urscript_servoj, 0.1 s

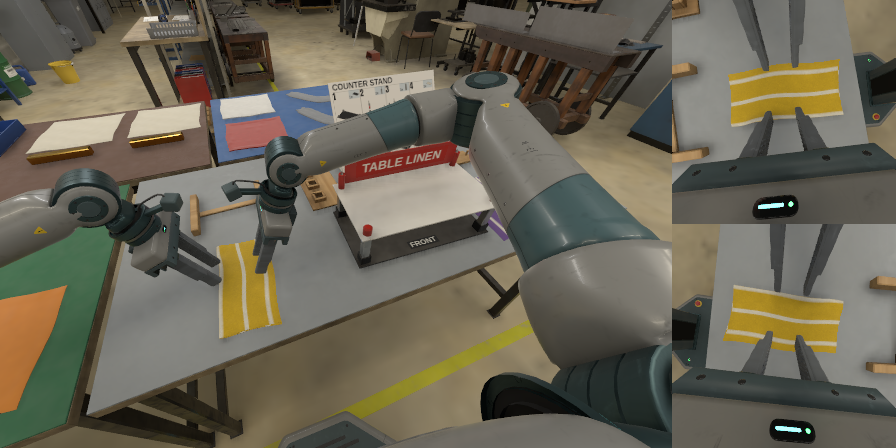R joints 96 25 -103 113 -87 57 -4, 526 29 67, 0 37 -93, 100 0 0, 42. L joints 77 47 -78 119 -90 76 -18, 528 133 67, 1 -37 -93, -100 -4 0, 42. Torso joints 647. Base. Camera 133 -25 553, 66 -22 -72, -31 -95 0
servoj([1.6764, 0.4410, -1.7960, 1.9641, -1.5245, 0.9912, -0.0721]) # right
rq_move(171) # right
servoj([1.3385, 0.8254, -1.3586, 2.0786, -1.5785, 1.3180, -0.3107]) # left
rq_move(171) # left
set_torso([0.647])
set_base([0.000, 0.000, 0.0000])

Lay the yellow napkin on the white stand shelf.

servoj([1.6736, 0.4416, -1.7940, 1.9588, -1.5195, 0.9907, -0.0934]) # right
servoj([1.3343, 0.8261, -1.3571, 2.0811, -1.5738, 1.3145, -0.3255]) # left
set_base([0.000, 0.000, 0.0003])
